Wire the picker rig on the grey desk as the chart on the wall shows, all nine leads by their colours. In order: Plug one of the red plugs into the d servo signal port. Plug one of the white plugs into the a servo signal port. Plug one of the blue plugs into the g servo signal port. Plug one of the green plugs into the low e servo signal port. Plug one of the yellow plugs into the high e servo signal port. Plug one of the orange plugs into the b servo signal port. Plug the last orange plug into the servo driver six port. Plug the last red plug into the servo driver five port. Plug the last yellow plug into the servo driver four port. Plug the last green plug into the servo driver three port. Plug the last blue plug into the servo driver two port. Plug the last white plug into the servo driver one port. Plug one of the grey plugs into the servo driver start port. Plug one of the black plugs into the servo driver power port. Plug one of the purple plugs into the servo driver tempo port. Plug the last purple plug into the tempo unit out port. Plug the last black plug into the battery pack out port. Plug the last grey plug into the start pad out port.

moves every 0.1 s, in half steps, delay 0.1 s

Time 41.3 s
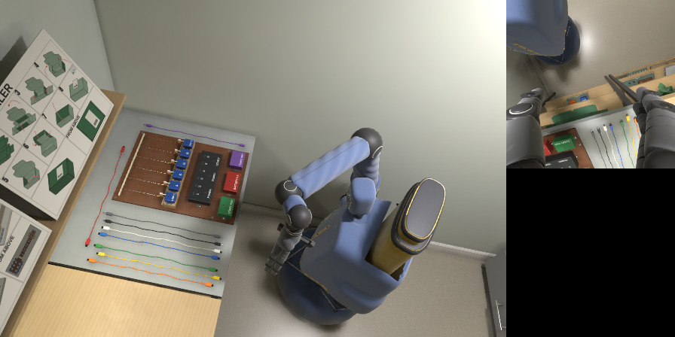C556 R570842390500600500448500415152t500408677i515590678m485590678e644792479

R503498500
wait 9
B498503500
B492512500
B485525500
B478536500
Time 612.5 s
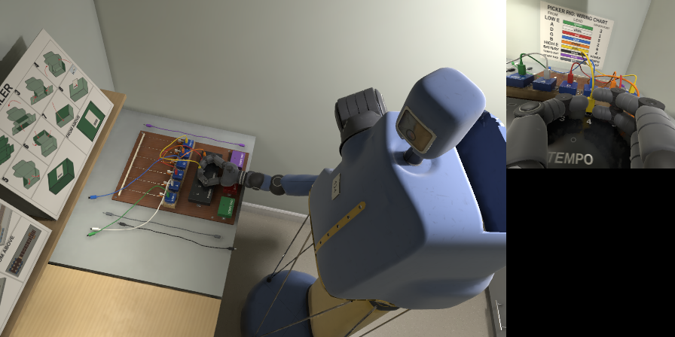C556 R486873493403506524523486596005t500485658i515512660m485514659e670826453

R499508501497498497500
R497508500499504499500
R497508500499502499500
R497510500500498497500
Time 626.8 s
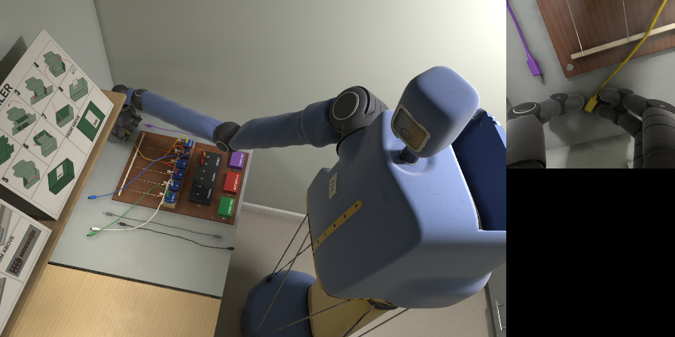C556 R400888545499600500451500413020t500478658i515521660m485520660e516805484

hold
hold
R501496496500514497500
R501496496500528494500
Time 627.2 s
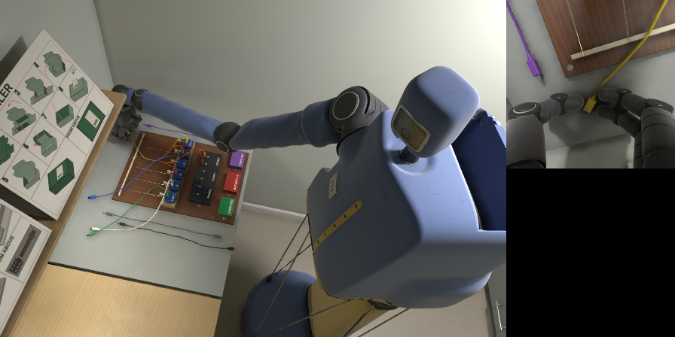C556 R400888545500600500448500415020t500478658i515520660m485520660e515804484

R501498496500532494500
R503498497501528496500
R503496497500518497500
hold
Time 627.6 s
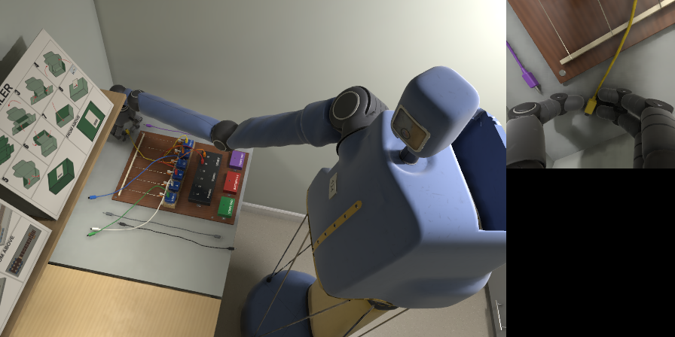C556 R400888544503600499432502426020t500478658i515520660m485520660e513802483

R501496499
hold
Rt500505500i500495500m500495500
hold
Ri500495500m500495500
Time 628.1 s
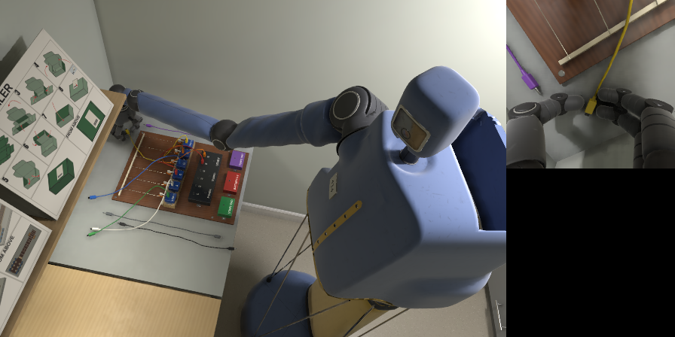C556 R400888545504600499432502427015t500481658i515518660m485518660e513802483

Rt500503500i500495500m500495500
Rt500503500i500495500m500495500
Rt500498500i500494500m500499500
Ri500494499m500501500
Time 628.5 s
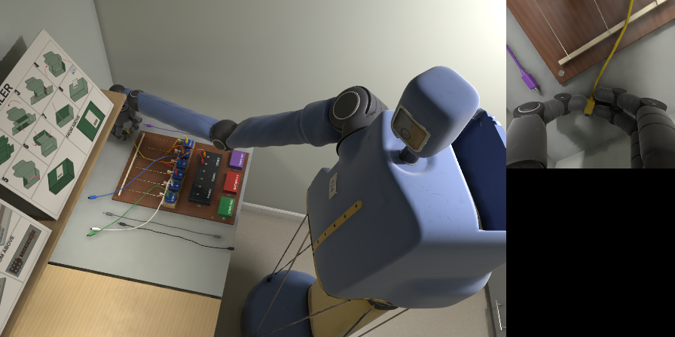C556 R400888544504600499432502427007t500483659i515513661m485513660e513802483

Ri500494499
Ri500494499
Ri500494500
Rt500502499i500499499m500499500
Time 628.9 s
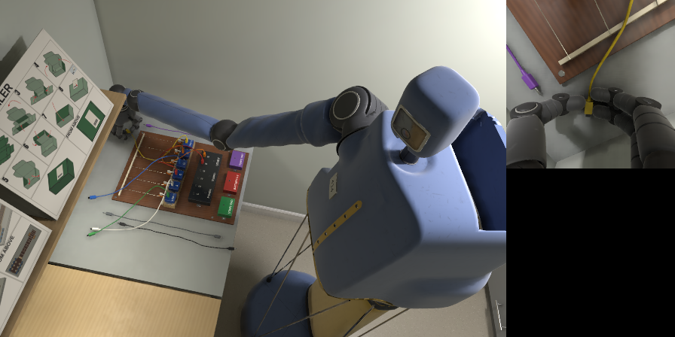C556 R400888545504600499432502427008t500480659i515507661m485514660e513802483

Rt500505498i500498498m500498499
Rt500507497i500497497m500496498
hold
Rm500496498
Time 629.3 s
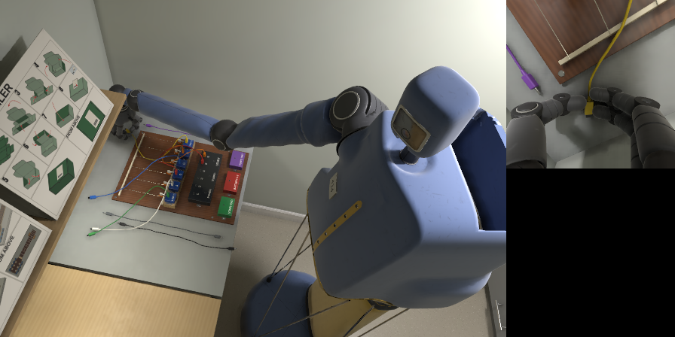C556 R400888544504600499432502427005t500483658i515507661m485514660e513802483

hold
hold
Rm500495498
R503494497
R503490497
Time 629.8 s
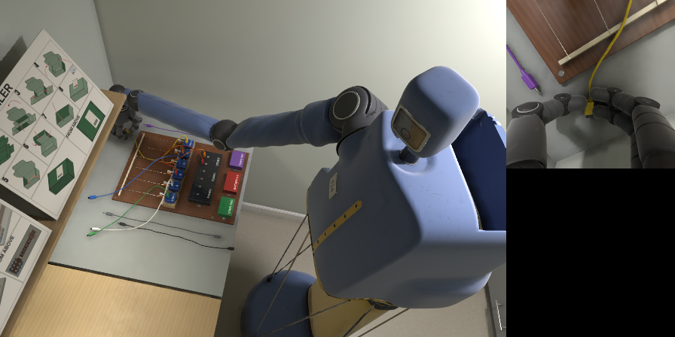C556 R400888544504600499432502427004t500483658i515507661m485514660e513802483

R503484497
R503480500
R503478500t500503499m500498499
R501474499
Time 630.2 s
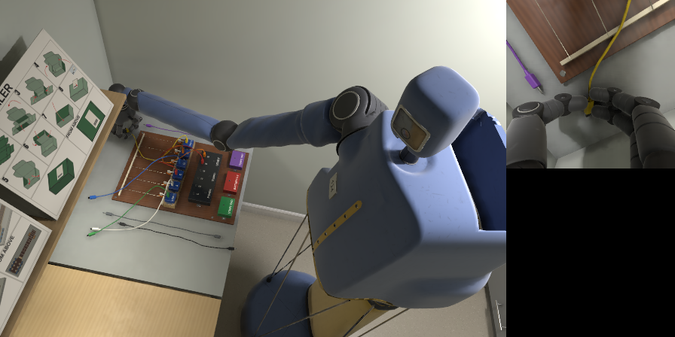C556 R400886545504600499432502427003t500484657i515507660m485512659e513803483

R501476496
Rt500504499i500495498m500497499
hold
hold
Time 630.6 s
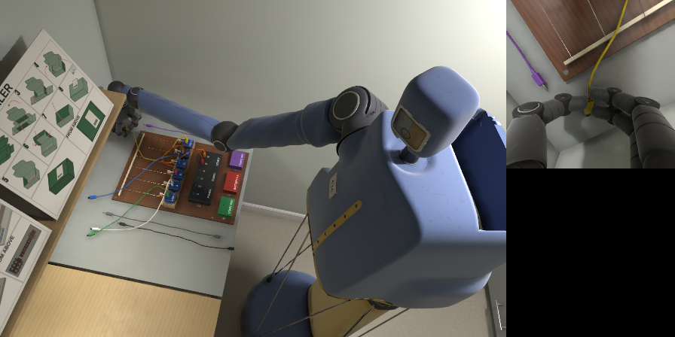C556 R400883544504600499432502427002t500485658i515507661m485512660e513803483

hold
R487502488500480503500
R472508477500462503500
R468512473500456503500
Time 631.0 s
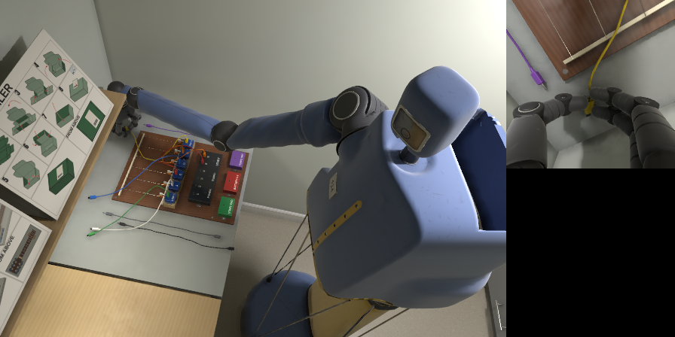C556 R398884543503600499440501420002t500485658i515507661m485512660e511801483

R472510477500460506500
R482506481499472504500
R492504488500482503500
R498502493
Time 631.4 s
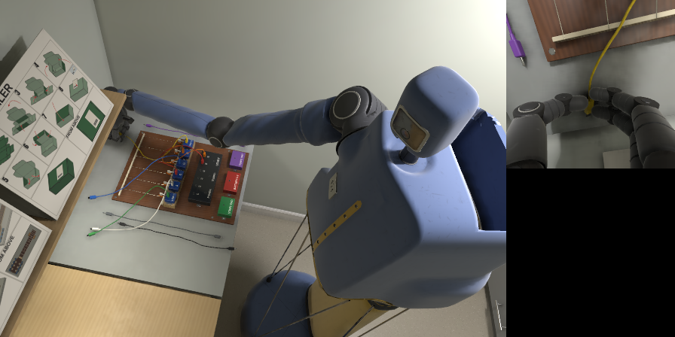C556 R392886539501600500460501408002t500485658i515507661m485512660e509798484

R501502496
R503500497499500501500
Rt500504498i500495497m500496498
Rt500502499i500499498m500499499
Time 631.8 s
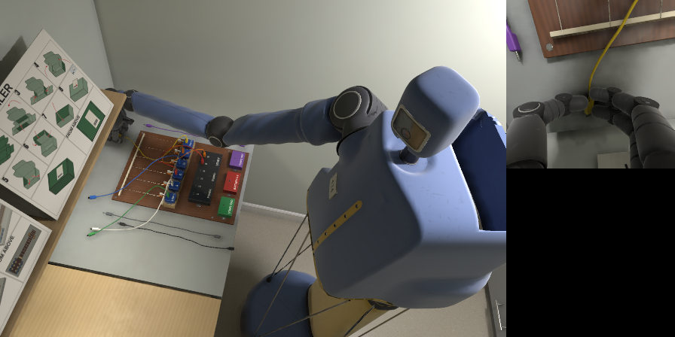C556 R392887539500600500463500407002t500485658i515507661m485512660e509798484

R503500497t500497501i500507499m500504500
Rt500494501i500513499m500508500
Rt500493502i500513500m500508501
Ri500508500
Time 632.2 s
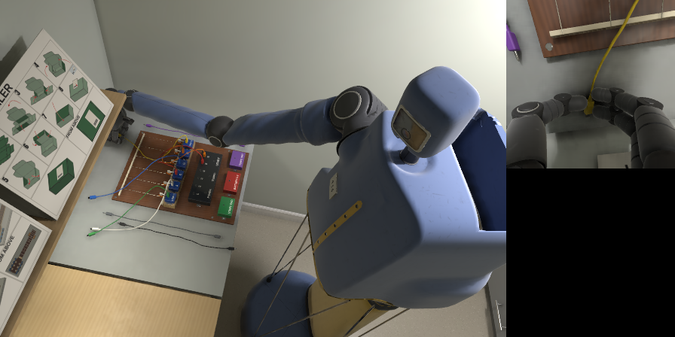C556 R392888539500600500463500407013t500481658i515515660m485517660e509798484

Rt500498500i500503500m500502500
hold
hold
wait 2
R501496499
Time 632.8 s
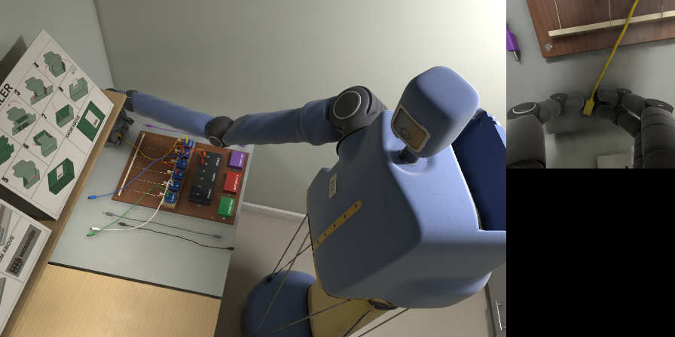C556 R392888539500600500463500407020t500478658i515520660m485520660e509798484

R501498499
R503498497
hold
hold
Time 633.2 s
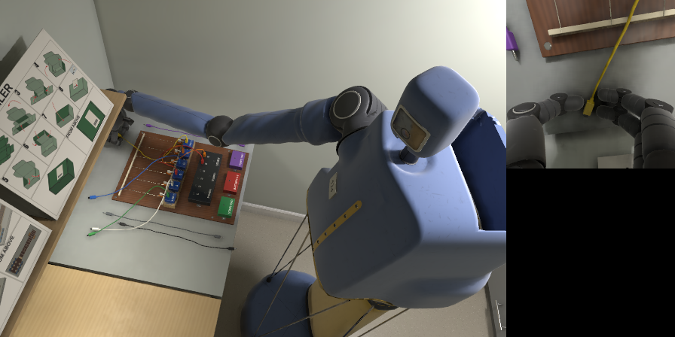C556 R392888539500600500463500407020t500478658i515520660m485520660e508797484

hold
hold
R504496496
hold
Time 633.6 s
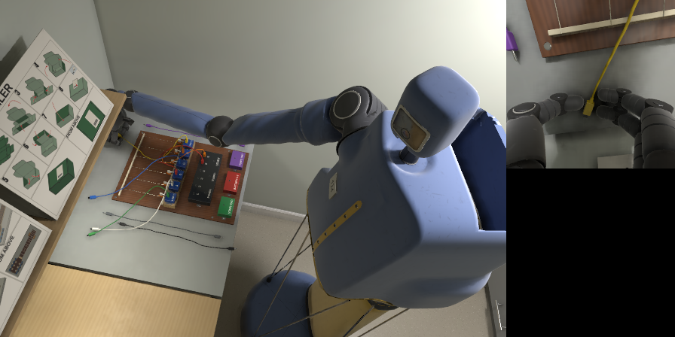C556 R392888539500600500463500407020t500478658i515520660m485520660e508797484

hold
hold
Rt500501500
R501494499503500497500
R500492500504502493500
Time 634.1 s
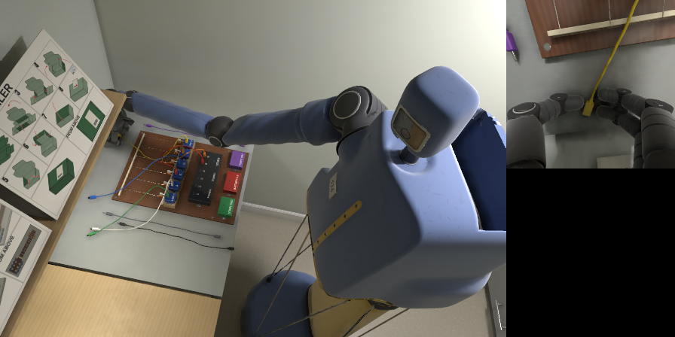C556 R392888538501600500463500407019t500478658i515520660m485520660e508797484

R499490501505504491500
R497492503507504493500
R500494503505502494500
R503492500503502497500
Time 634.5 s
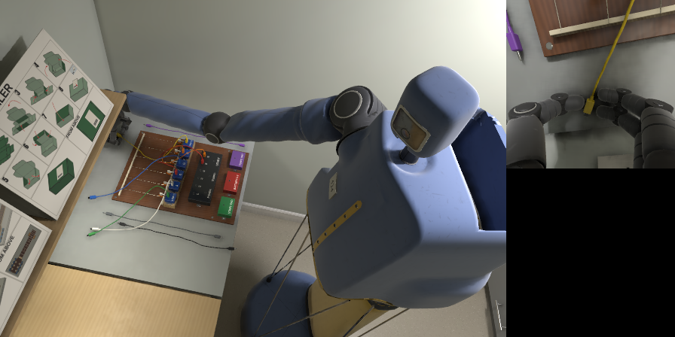C556 R391888539506600504461506408019t500479658i515520660m485520660e504792486

hold
R504496496
hold
hold
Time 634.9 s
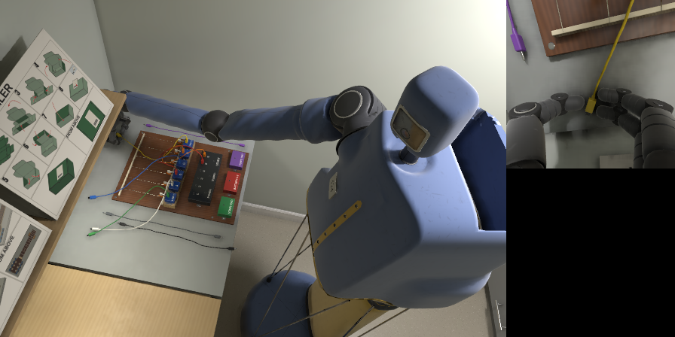C556 R391888540507600504461507408019t500479658i515520660m485520660e504792486

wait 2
R503494497
Rt500504500i500496500m500496500
Rt500505500i500495500m500495500
Ri500495500
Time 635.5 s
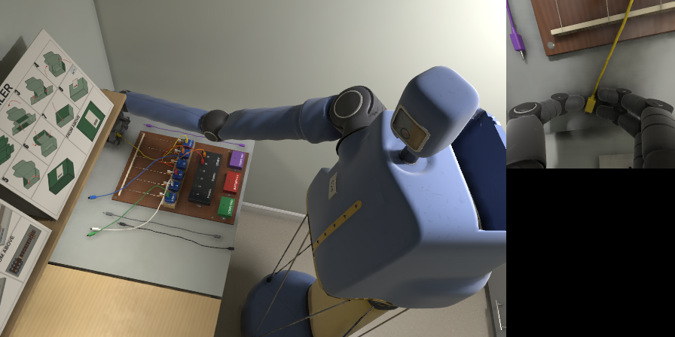C556 R391888540507600504461507408015t500481658i515518660m485519660e504791486

Rt500503500i500495500m500495500
Rt500503500i500495500m500495500
Rt500503500i500495500m500495500
Rt500498500i500495500m500501500
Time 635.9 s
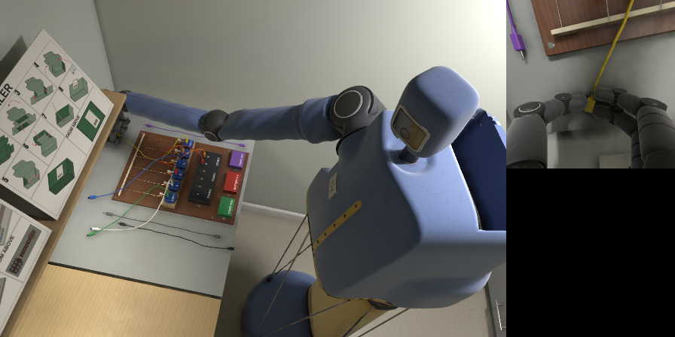C556 R391888540507600504461507408006t500484659i515513661m485513660e504791486

Rt500501499i500498499m500499499
Rt500504498i500497498m500497499
Rm500496499
Ri500497498
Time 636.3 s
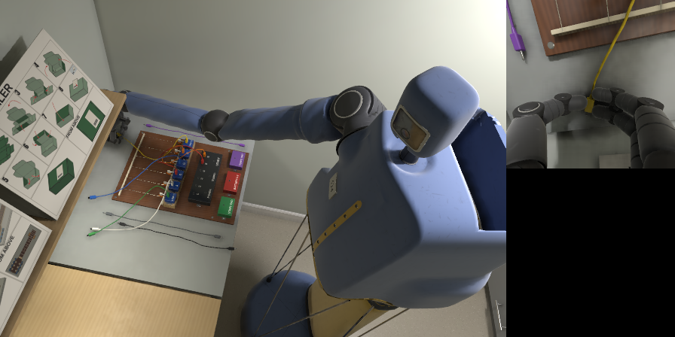C556 R391888540507600504461507408006t500484659i515511661m485513660e504791486

Rt500505498m500496498
Ri500496498m500495498
Rt500505497i500496497
hold
R503492497
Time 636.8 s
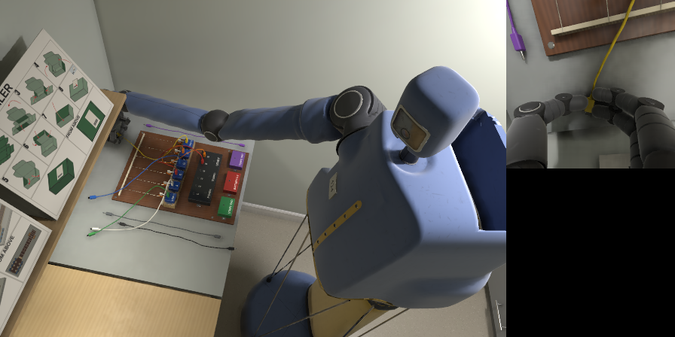C556 R391888540507600504461507408005t500485659i515512661m485513660e504791486

R503486497
R503480497
R506478497
R503474497
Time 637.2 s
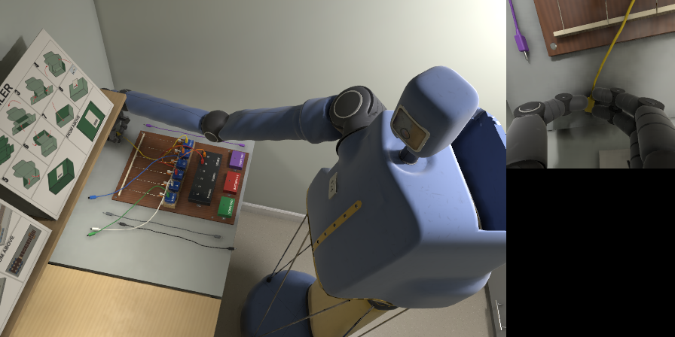C556 R391885540507600504461507408005t500485659i515512660m485513661e505793486

R503474497
R501480499
hold
hold
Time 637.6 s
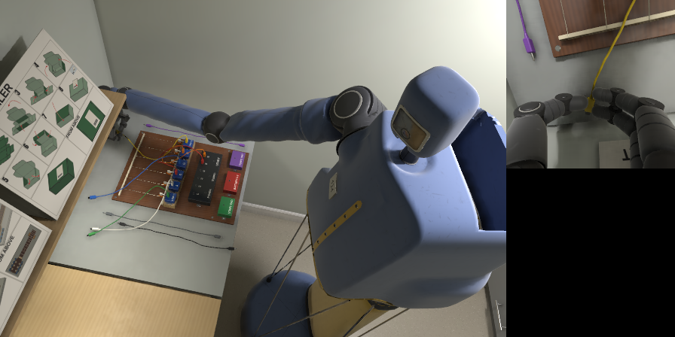C556 R391882540507600504461507408005t500485659i515512660m485513661e505793485

R507488495503508508500
R511482494508516515500
R521478492511526524500
R522472491513532531500
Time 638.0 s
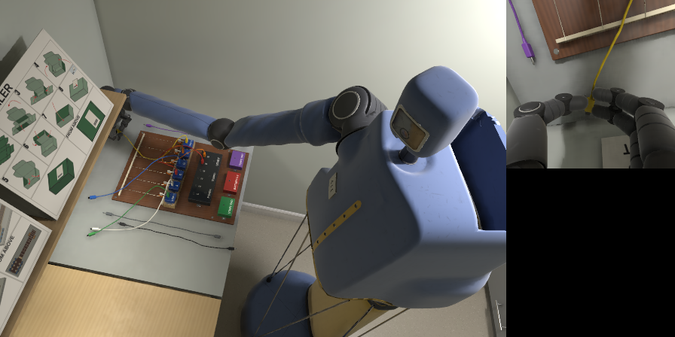C556 R392879539498600509450506414005t500485659i515512660m485513661e515804482

R525472491513538533500
R525468491513540536500e584572468
R528468490514542538500e587566474
R529468489514542538500
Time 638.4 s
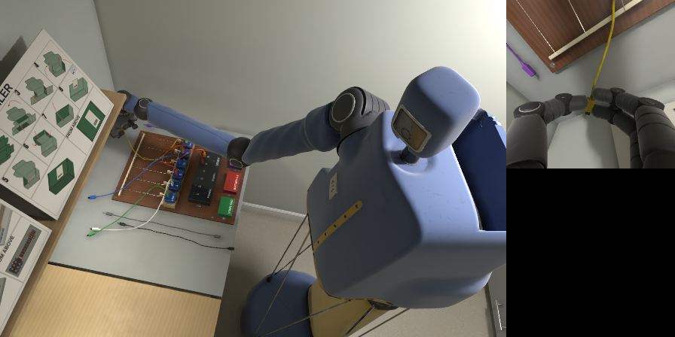C556 R396874538479596519430499429005t500485659i515512660m485513661e529818476

R529466489511542538500
R531466490511542538500
R532464489510544539500
R534462490509544541500
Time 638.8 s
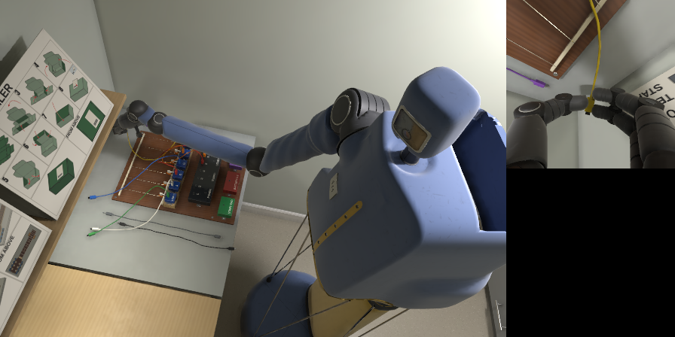C556 R403866536461584538413479456005t500485659i515512660m485513661e552830475

R535462489507544539500
R536462487504542539500e550512511
R540460486502542540500e541512500
R543458486502542540500e531512493
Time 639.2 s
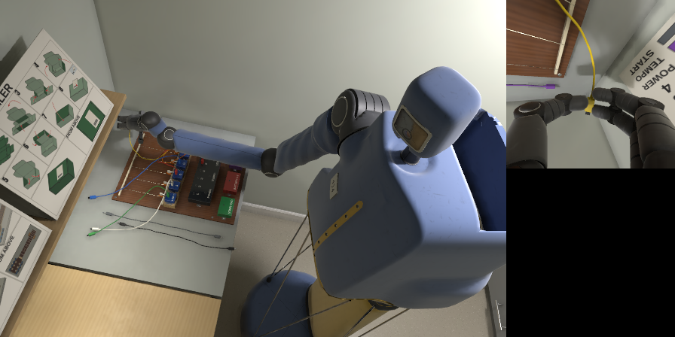C556 R410858535452571552413454483005t500485659i515512660m485513661e564833477

R545456484499542540500e526512483
R549456482495542541500
R554452479490540543500
R561452481489538544500
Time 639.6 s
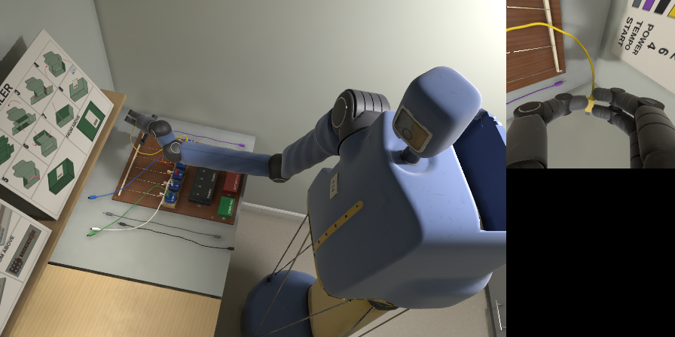C556 R420848532450559563429430509005t500485659i515512660m485513661e571837470

R567452478485534543500
R575454474481528545500
R584456474476522546500
R591460472471518546500e605522448
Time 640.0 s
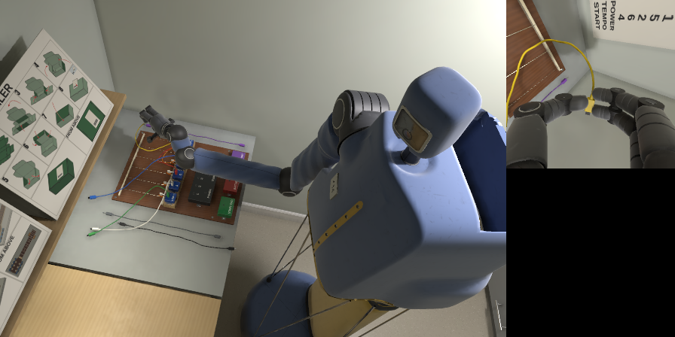C556 R435839527445552565459415533005t500485659i515512660m485513661e585842457

R594466469468510544500
R592474468466502542500
R589482468468498541500
R585488470469494539500e659486484
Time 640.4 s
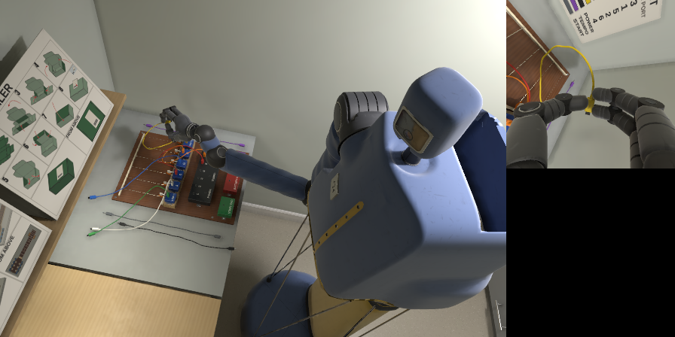C556 R453833520432548555487418555005t500485659i515512660m485513661e613844448

R582496467469492537500e660476501
R585504464467490535500e659466508
R588512458467490535500e648460487
R596522449463490537500e649452471
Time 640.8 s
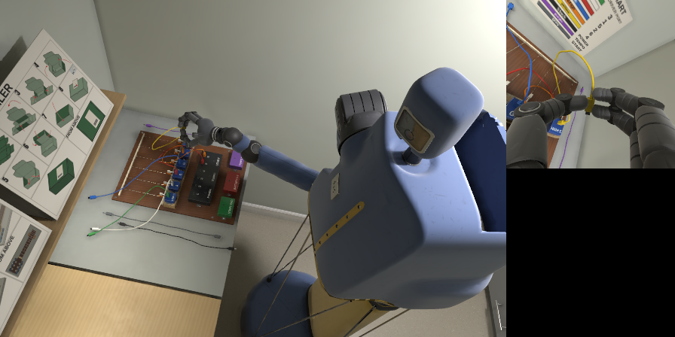C556 R470834513419541542503431572005t500485659i515512660m485513661e643839444

R600530442459492538500e646444466
R594542442459494536500e630444465
R583550446463496531500e614444480
R567568448463494526500e589450489
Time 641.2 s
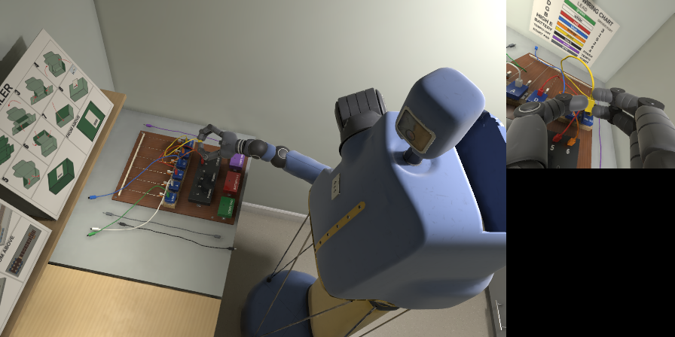C556 R489842501409529529514456589005t500485659i515512660m485513661e670828435

R552588453463492523500e560462491
R525596461468492520500
R498592473479492516500
R474574484492496514500e471518517
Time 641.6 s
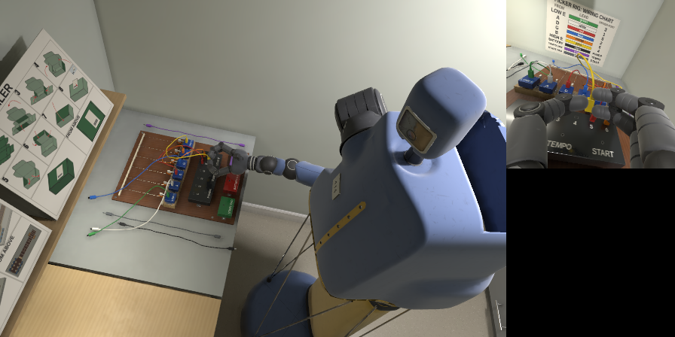C556 R494861493404521519514479597005t500485659i515512660m485513661e676824433

R464554494501502514500e470518530
R467530497505504510500e473516524
R480514498506504505500e479512505
R491504498
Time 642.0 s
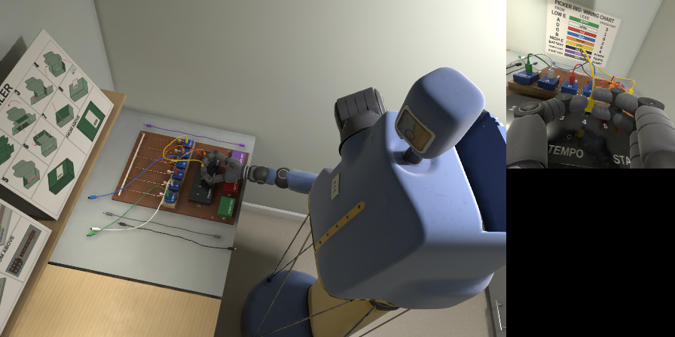C556 R488869493403513521518479596005t500485659i515512660m485513661e671827436

hold
hold
hold
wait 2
R499498499
